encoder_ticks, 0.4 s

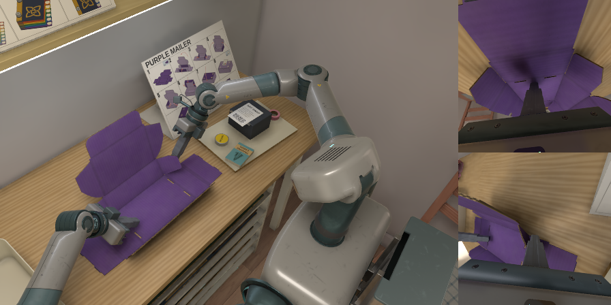R joints 87 54 -96 102 -75 55 -136, 620 -206 35, 11 52 -84, 0 -85 -53, 0. L joints 69 43 -79 108 99 -55 142, 558 44 19, -3 -68 -73, 100 -6 2, 0. Torso joints 607. Base. Camera 10 509 1097, 33 -60 -73, -81 -57 10
3034,2664,958,3214,1194,2671,496,0,2833,2536,1154,3276,3170,1421,3662,0,607,0,0,2048

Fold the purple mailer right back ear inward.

3122,2535,882,3325,956,2741,826,0,2830,2528,1141,3268,3157,1414,3668,0,605,0,0,2048
